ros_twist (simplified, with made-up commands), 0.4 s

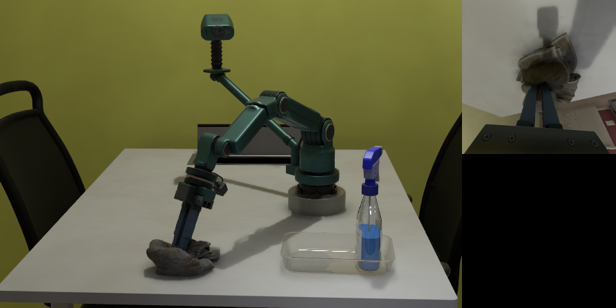R 492 63 33, 45 5 -89, -12 99 0, 9. Camera 1382 1296 614, -63 -74 -24, -76 65 -2

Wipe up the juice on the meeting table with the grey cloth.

twist: {linear: {x: -0.078, y: -0.013, z: 0.000}, angular: {x: 0.00, y: 0.00, z: 0.00}}
gripper: {position: 0.005}
